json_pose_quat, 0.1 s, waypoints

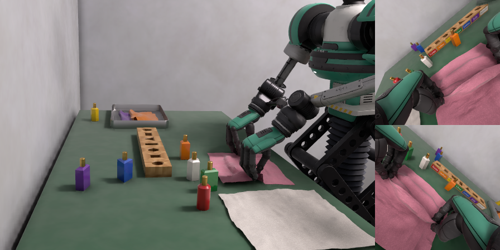R 382 40 18, 1 5 -100, 100 8 1, 0, tips 16 32 123, 21 45 124, 7 47 125, -13 47 122, -28 49 109. L 407 223 22, 0 -7 -100, -99 12 -1, 0, tips 16 -33 124, 21 -46 124, 4 -44 122, -13 -47 122, -28 -49 109. Base. Camera 765 1078 370, -19 -95 -24, -98 19 5
{"right": {"position": [0.382, 0.040, 0.018], "rotation": [0.014, -0.678, -0.735, -0.020], "gripper": 0.000, "thumb": [0.016, 0.032, 0.123], "index": [0.021, 0.045, 0.124], "middle": [0.007, 0.047, 0.125], "ring": [-0.013, 0.047, 0.122], "little": [-0.028, 0.049, 0.109]}, "left": {"position": [0.407, 0.223, 0.022], "rotation": [0.024, 0.665, -0.746, 0.027], "gripper": 0.000, "thumb": [0.016, -0.033, 0.124], "index": [0.021, -0.046, 0.124], "middle": [0.004, -0.044, 0.122], "ring": [-0.013, -0.047, 0.122], "little": [-0.028, -0.049, 0.109]}, "base": [0.000, 0.000, 0.000]}

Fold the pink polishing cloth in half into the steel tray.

{"right": {"position": [0.382, 0.040, 0.033], "rotation": [0.010, -0.678, -0.735, -0.026], "thumb": [0.019, 0.069, 0.106], "index": [0.018, 0.026, 0.114], "middle": [0.005, 0.037, 0.119]}, "left": {"position": [0.407, 0.223, 0.037], "thumb": [0.020, -0.072, 0.104], "index": [0.018, -0.026, 0.114], "middle": [0.005, -0.041, 0.120], "little": [-0.027, -0.050, 0.109]}}
